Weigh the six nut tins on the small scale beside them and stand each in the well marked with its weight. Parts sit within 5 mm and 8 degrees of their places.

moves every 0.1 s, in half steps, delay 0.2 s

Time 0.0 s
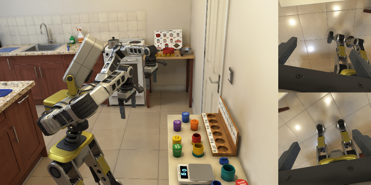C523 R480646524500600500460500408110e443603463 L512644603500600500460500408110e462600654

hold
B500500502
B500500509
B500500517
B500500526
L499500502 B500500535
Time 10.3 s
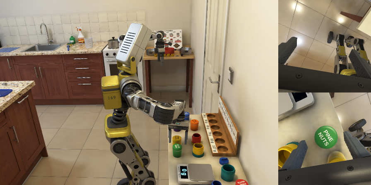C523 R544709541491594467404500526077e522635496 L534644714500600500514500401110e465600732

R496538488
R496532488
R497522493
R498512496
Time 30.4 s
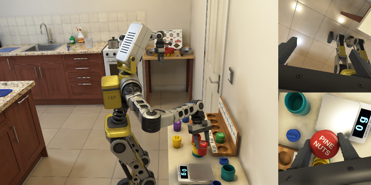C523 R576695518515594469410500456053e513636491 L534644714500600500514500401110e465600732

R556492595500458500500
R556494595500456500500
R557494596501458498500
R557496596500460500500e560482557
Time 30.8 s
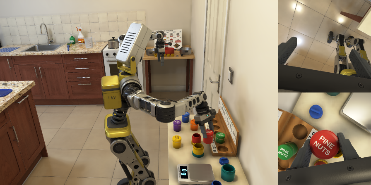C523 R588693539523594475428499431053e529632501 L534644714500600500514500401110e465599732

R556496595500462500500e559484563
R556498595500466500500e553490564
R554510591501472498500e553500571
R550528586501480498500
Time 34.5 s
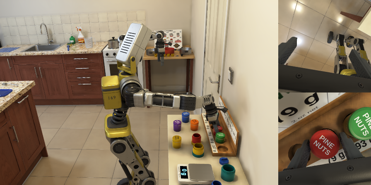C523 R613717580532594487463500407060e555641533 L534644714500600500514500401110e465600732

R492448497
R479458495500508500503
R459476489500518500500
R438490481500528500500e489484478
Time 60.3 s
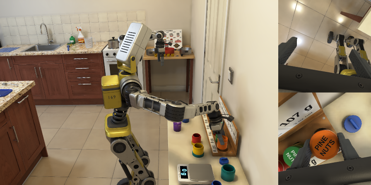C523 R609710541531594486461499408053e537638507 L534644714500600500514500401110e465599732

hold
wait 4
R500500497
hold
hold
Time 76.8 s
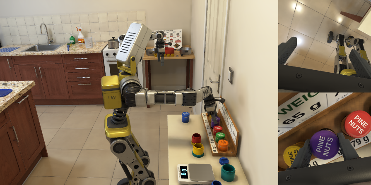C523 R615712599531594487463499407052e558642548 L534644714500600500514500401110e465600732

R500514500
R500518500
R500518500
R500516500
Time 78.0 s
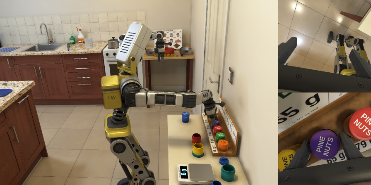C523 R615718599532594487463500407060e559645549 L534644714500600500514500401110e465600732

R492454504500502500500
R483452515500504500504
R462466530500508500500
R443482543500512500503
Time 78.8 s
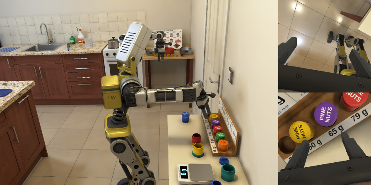C523 R599706612530594483451500413070e559637555 L534644714500600500514500401110e465599732

R418502562502524501500
R418502562502524501503
R420502559500520500500
R429504553500516500500
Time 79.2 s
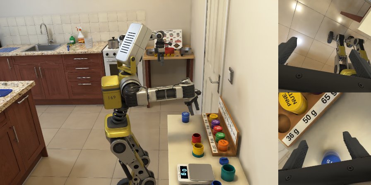C523 R581706625527594478436500423077e559638567 L534644714500600500514500401110e465599732

R449510538500512500500
R471514521500508500500
R489510509
R498504503
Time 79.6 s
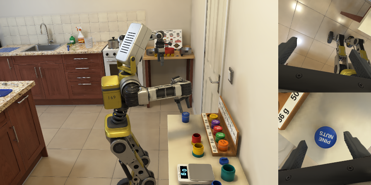C523 R569708634525594475429500429077e557640577 L534644714500600500514500401110e465599732

hold
hold
R504510498
R507524493
R510536490500500503500
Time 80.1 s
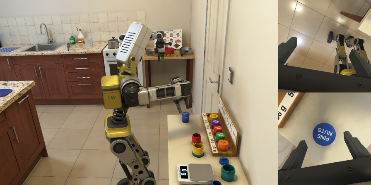C523 R569709635525594475429500430077e557641578 L534644714500600500514500401110e465599732

R512542489
R511536491
R506524495
R504510498
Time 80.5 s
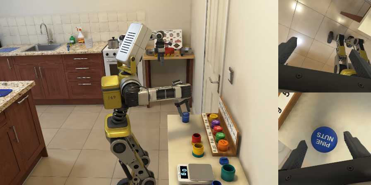C523 R571717632523594475429499430077e557645576 L534644714500600500514500401110e465599732

hold
R500500500
R500500500500500500460
R500500500500500500460
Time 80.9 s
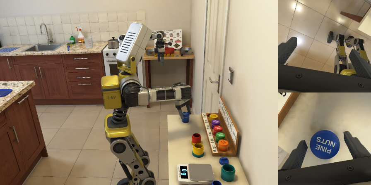C523 R572719632524594476429500430077e557646576 L534644714500600500514500401110e465599732

R500500500500500500460
R500500500500500500490
R500500500500500500490
R500500500500500500490
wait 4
R498480496
R499456487
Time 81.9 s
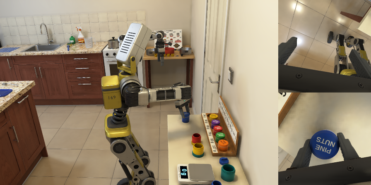C523 R572719632524594476429499430052e557646576 L534644714500600500514500401110e465599732

R499438463
R496434436500502500500
R496444412500506500500
R495458399500510500500
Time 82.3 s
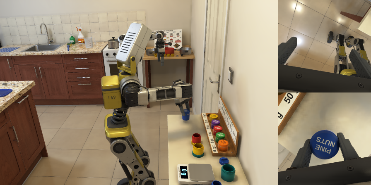C523 R571709626524594476429500430052e559639567 L534644714500600500514500401110e465599732

R495472392499512502500
R496480387497512500500
R494488386497512500500
R494494386500514500500
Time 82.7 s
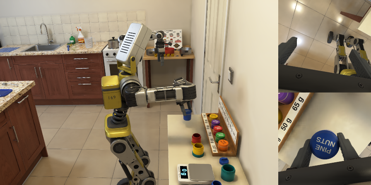C523 R570700604522594475424500435052e557634544 L534644714500600500514500401110e465600732

R494496386500516500500
R494498386500514500500
R494498386497514500500
R494498386497516500500e434500413
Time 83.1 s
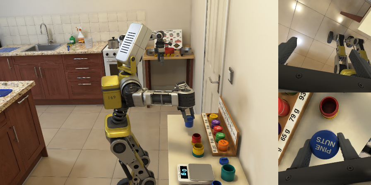C523 R568699579520594473418501443052e548633521 L534644714500600500514500401110e465600732

R494498386500516500500e423504415
R496500387500514500500e415510419
R494500386498514499500e411516428
R493498388498514499500e409518439
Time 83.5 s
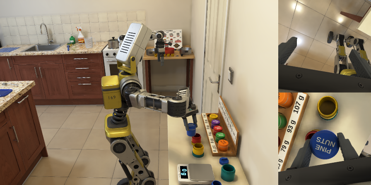C523 R567698554516594471412500453052e531635501 L534644714500600500514500401110e465600732

R493498388499512502500
R496500387499512502500
R496504387498510499500
R494510389498508499500
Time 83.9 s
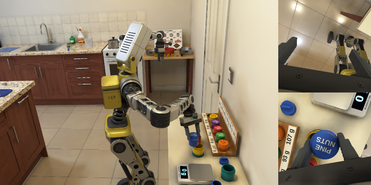C523 R565698529513594469408500461052e510639490 L534644714500600500514500401110e465599732

R495524399
R496536414
R497542444
R498540474
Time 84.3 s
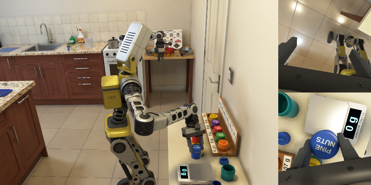C523 R564702506512594468406500466052e495642486 L534644714500600500514500401110e465599732

R500524493
hold
hold
hold
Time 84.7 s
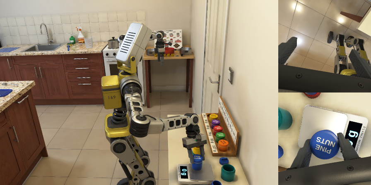C523 R563709500512594468406500466052e494643486 L534644714500600500514500401110e465599732

hold
hold
R502500501
hold
R502500501
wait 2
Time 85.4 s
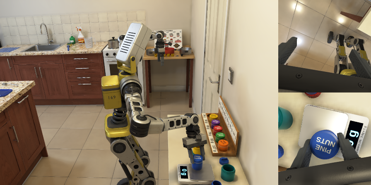C523 R564709501512594468406500466052e494643486 L534644714500600500514500401110e465599732

R500506500
R500514500
R500514500
R500512500
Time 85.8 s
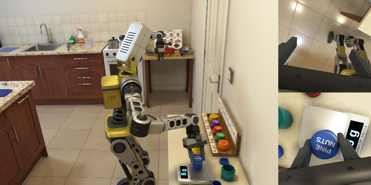C523 R564710501512594468406500466052e495643486 L534644714500600500514500401110e465599732

R500508500
R500504500500500500515
hold
hold
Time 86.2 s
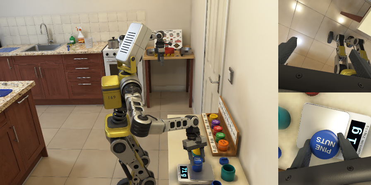C523 R564712501512594468406500466066e495643486 L534644714500600500514500401110e465599732

hold
hold
hold
hold
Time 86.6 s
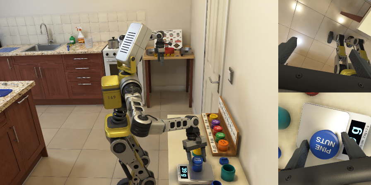C523 R564712501512594468406500466067e495643486 L534644714500600500514500401110e465599732

hold
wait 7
R500500500500500500460
R500500500500500500460
R500500500500500500460
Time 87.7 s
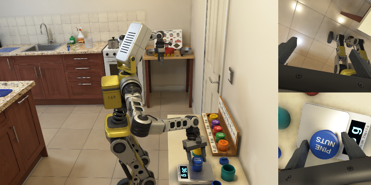C523 R564712501512594468406500466066e495643486 L534644714500600500514500401110e465599732

R500500500500500500490
R500492503500500500490
R503474509500500500490
R511460527500498500500
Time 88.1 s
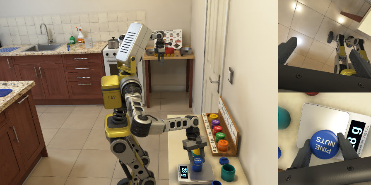C523 R564712501512594468406500466052e495643486 L534644714500600500514500401110e465599732

R523454555500490500500
R533458579500482500500
R537470594500476500500
R538480600500470500500e578478525 Le498500499
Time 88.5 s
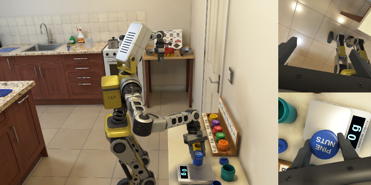C523 R567704509513594468408500461052e502641487 L534644714500600500514500401110e465599732

R541486602500468500500
R541486602500466500500
R540490603502464501500
R541488602502462501500
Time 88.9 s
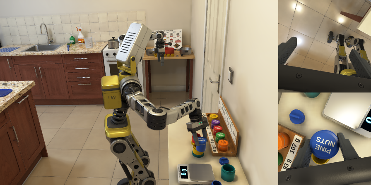C523 R576699531520594472419500441052e520636494 L534644714500600500514500401110e465599732

R541488602501462498500
R540488603501460498500e565480560
R540488603500460500500
R540486603500460500500
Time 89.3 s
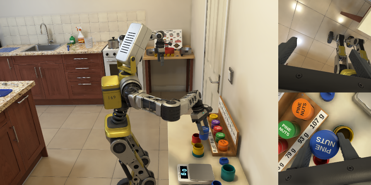C523 R585697554527594479439500421052e536633506 L534644714500600500514500401110e465599732

R540488603500460500500
R540488603501460498500
R540488603501460498500
R540488603500462500500
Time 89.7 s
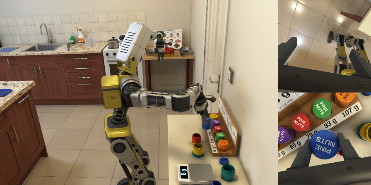C523 R595694576532594488466499406052e548631521 L534644714500600500514500401110e465599732

R538488602500464500500
R537488604501464498500
R537488604501466498500
R538492602500470500500
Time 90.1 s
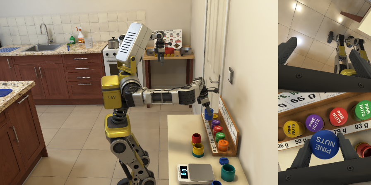C523 R604691599534594497494499400052e555631538 L534644714500600500514500401110e465599732

R538500602500474500500
R536512598501480498500
R535532590501488498500
R530554572
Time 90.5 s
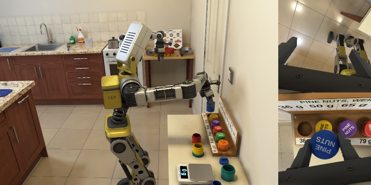C523 R612691622533594505516500401052e559633559 L534644714500600500514500401110e465599732

R522576552
R513578531
R506564512500500500500
R503540502
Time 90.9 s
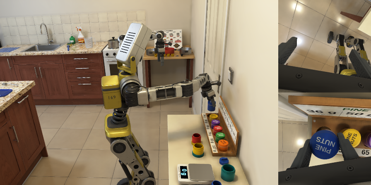C523 R618704637533594506520500402052e558643576 L534644714500600500514500401110e465599732

R501518498
hold
hold
hold
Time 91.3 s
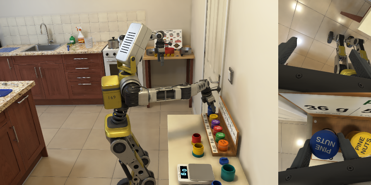C523 R619711638533594507520500402052e557646577 L534644714500600500514500401110e465599732

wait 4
R501508498
R501514498
R500518500
R502518501
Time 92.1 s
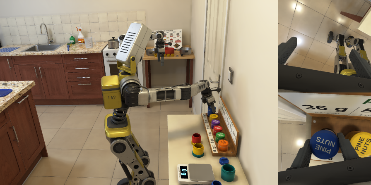C523 R619713637533594506520500402052e557647577 L534644714500600500514500401110e465599732

R502518501
R500518500
R498514499
R500508500
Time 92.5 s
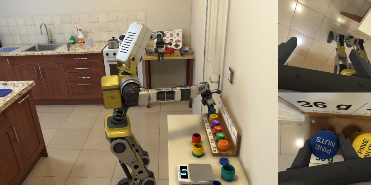C523 R619717637533594506520500402052e557649579 L534644714500600500514500401110e465599732

R501504498
R500502500
hold
hold
R500502500500500500510
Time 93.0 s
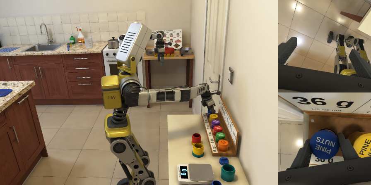C523 R619718637534594507520500402052e557650578 L534644714500600500514500401110e465599732

R500502500500500500508
hold
hold
R498488499
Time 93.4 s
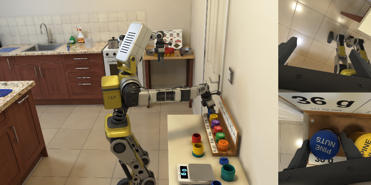C523 R619718637534594507520500402060e557650578 L534644714500600500514500401110e465599732

R497470498
R486448495500500500507
R468430490
R452422481500500500510
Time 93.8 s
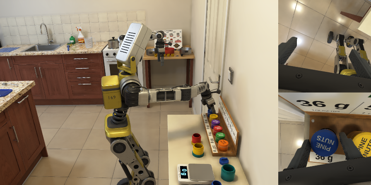C523 R617712637534594507520500402067e558646575 L534644714500600500514500401110e465599732

R435426474
R426434470500500500510e502440438
R423442471e497448444
R432454475499500502503
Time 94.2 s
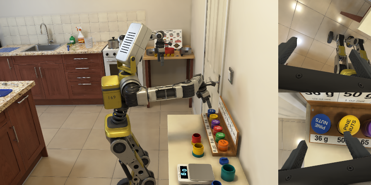C523 R604695632534594507520500402087e559634562 L534644714500600500514500401110e465599732

R452468481
R472484488
R488494496
hold
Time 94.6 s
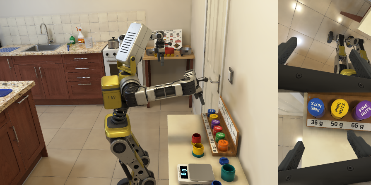C523 R593688628534594507520500402090e558628554 L534644714500600500514500401110e465599732

hold
hold
hold
R500500500
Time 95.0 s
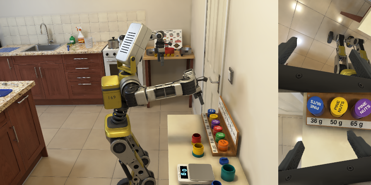C523 R593688628534594507520500402090e558628554 L534644714500600500514500401110e465599732

hold
hold
hold
hold
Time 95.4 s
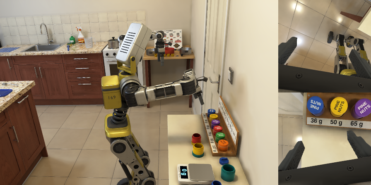C523 R593688628534594507520500402090e558628554 L534644714500600500514500401110e465599732

hold
hold
hold
hold
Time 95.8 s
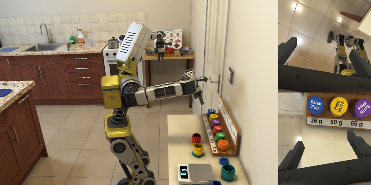C523 R593688628534594507520500402090e558628554 L534644714500600500514500401110e465599732

done
